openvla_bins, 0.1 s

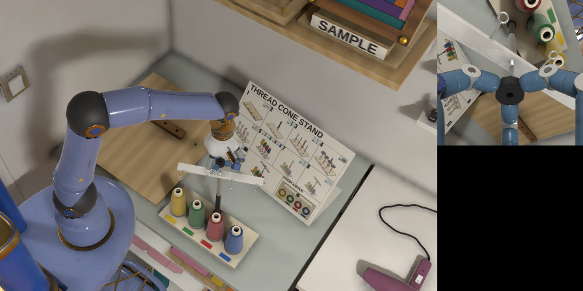R 4 55 1389, -4 59 81, -99 -11 3, 22, tips 0 -19 131, 17 9 131, -16 9 131. Base. Camera 1439, 4 -59 -80

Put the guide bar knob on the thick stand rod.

128 130 128 128 128 128 13 128 128 128 128 128 128 128 128 128 128 128 128
